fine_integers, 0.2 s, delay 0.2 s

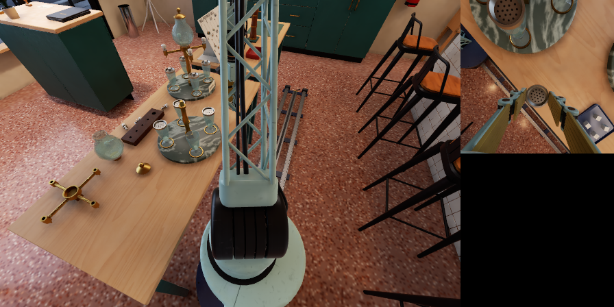R 319 -654 98, 1 -2 -100, 70 -72 2, 57. Base. Camera 9 140 727, 24 -58 -78, -93 -38 0
31895,-65385,9832,28920,11776,6,5747,0,0,0

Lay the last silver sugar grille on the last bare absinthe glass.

28249,-55765,16526,29130,11858,-9,5294,2,-8,1
